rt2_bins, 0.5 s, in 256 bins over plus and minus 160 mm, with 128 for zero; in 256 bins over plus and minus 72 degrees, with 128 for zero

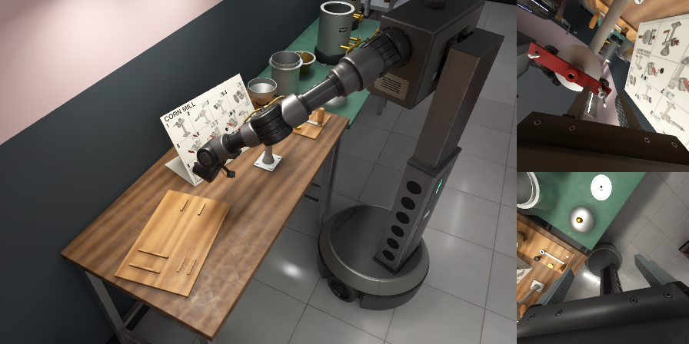R 400 -299 442, 0 0 -100, -42 -91 0, 110. L 418 525 219, 28 -96 0, 90 26 -34, 46. Base. Camera -461 1299 1155, 51 -51 -69, -71 -70 -1

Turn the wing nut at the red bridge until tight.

0 128 128 128 128 128 128 0 128 127 128 128 128 128 240 128 128 128
